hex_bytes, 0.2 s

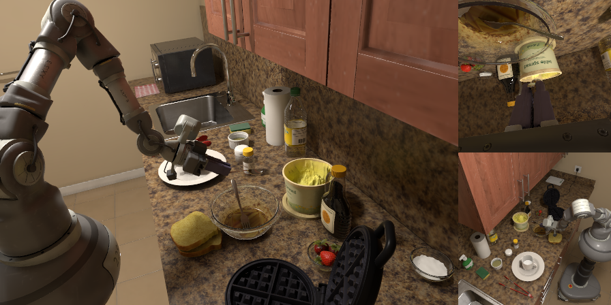R -60 485 770, 84 53 11, -12 -1 99, 7. Camera 667, -5 49 87, 99 10 0

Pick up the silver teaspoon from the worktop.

7096199398B28C8872FFF
